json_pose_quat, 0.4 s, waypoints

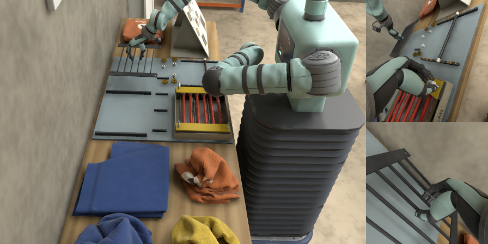R 633 -326 91, 0 0 -100, 100 -1 0, 25, tips 14 20 104, 21 58 105, 5 58 105. L 262 -156 82, 1 2 -100, -87 50 0, 7, tips 14 -29 104, 20 -47 104, 5 -49 105. Base. Camera 480 1065 927, -4 -75 -66, -100 1 5
{"right": {"position": [0.633, -0.326, 0.091], "rotation": [0.002, 0.711, 0.703, 0.001], "gripper": 0.025, "thumb": [0.014, 0.020, 0.104], "index": [0.021, 0.058, 0.105], "middle": [0.005, 0.058, 0.105]}, "left": {"position": [0.262, -0.156, 0.082], "rotation": [0.008, -0.499, 0.866, 0.006], "gripper": 0.007, "thumb": [0.014, -0.029, 0.104], "index": [0.020, -0.047, 0.104], "middle": [0.005, -0.049, 0.105]}, "base": [0.000, 0.000, 0.000]}

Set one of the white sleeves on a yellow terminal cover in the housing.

{"right": {"position": [0.633, -0.326, 0.092], "rotation": [0.003, 0.711, 0.703, 0.000], "gripper": 0.010, "thumb": [0.017, 0.047, 0.094], "index": [0.018, 0.043, 0.100], "middle": [0.004, 0.045, 0.100]}, "left": {"position": [0.262, -0.156, 0.072], "gripper": 0.000, "thumb": [0.012, -0.041, 0.100], "index": [0.020, -0.046, 0.104], "middle": [0.005, -0.040, 0.101]}}
